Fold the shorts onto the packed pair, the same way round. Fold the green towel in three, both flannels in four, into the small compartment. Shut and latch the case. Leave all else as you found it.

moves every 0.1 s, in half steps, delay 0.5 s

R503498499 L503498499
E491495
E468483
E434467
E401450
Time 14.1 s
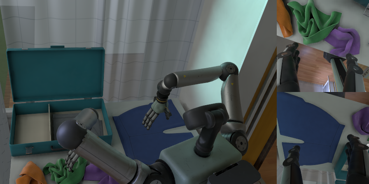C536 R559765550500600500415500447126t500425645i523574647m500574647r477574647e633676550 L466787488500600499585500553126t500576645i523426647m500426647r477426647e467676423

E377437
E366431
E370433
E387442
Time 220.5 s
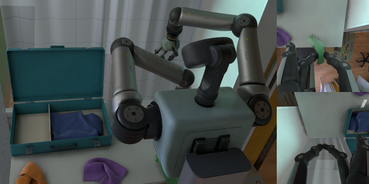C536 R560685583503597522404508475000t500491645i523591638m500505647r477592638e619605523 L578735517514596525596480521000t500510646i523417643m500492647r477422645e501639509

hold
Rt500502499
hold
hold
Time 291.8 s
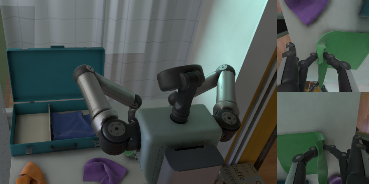C536 R583798545510599502526500404000t500488643i523587641m500506644r477578645e634685560 L533798531514599503473501596000t500509645i523417643m500492647r477422645e462684522

R491508523490500498500 L490508522490500498500
R491510529486500496500 L490512526486502496500
R490514531485500495500 L490514531485502495500
R489518532482502496500 L488516534483500494500e512512508
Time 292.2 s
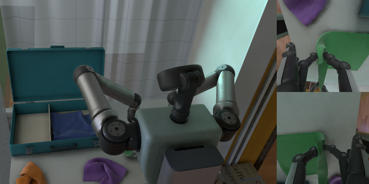C536 R583798546511599500526497404000t500489643i523587641m500506644r477578645e634685560 L533798533514599501474503597000t500509645i523417643m500492647r477422645e462684522

R491522533482502496500 L488520534480500495500e523518513
R491524533482502496500m500467478 L491524533480502495500
R492528531481502493500 L491528533481502493500
R492530531481500493500 L489530532483502494500
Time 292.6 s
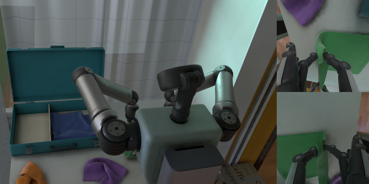C536 R581800552514599491526488404000t500489643i523587641m500507644r477578645e632687561 L531800538517598492475512596000t500509645i523417643m500492647r477422645e461686522

R493530530481500493500 L488532530480502495500
R493530530479502492500 L491532529480502495500
R492532527478502494500 L493532528480502495500
R494530522482500496500 L493530523482502496500
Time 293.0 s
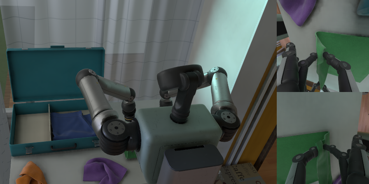C536 R579805558516596479524475406000t500489643i523587641m500507644r477578645e626691562 L529804545520596479476525594000t500509645i523417643m500492647r477422645e465690524

R496528518485500495500m500466477 L494526517485500495500e558554514
R498522514487502494500 L494522513487500496500e555552506
R496518509489502495500 L496520509488500497500e558542508
R497512505492500498500 L499514506492500498500
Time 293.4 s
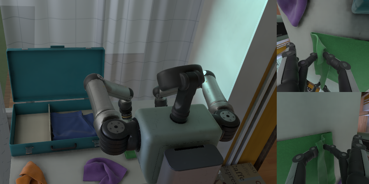C536 R577812566521590462521458412000t500489643i523587641m500507644r477578645e613699563 L527812552524590463479542588000t500509645i523417643m500492648r477422645e473698528

R498506504496500498500 L500506504496500498500
R500506500498500499500 L500506500498502499500
R499504497498500499500 L498504499498502499500
R500502500498500499500 L498502499498500499500
